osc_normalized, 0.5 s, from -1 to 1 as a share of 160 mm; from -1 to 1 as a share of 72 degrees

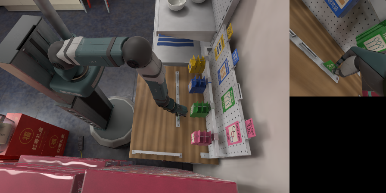R 597 -8 49, 2 -14 -99, 99 15 0, 0, tips 15 38 125, 16 57 125, 6 44 74. Base. Camera 512 -317 981, -16 38 -91, 97 22 -7

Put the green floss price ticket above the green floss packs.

[0.003, -0.002, -0.018, 0.000, 0.000, 0.000, 1.00, 0.007, 0.049, -0.015, 0.007, -0.050, -0.013, 0.000, 0.000, -0.020, 0.000, 0.000, 0.000]
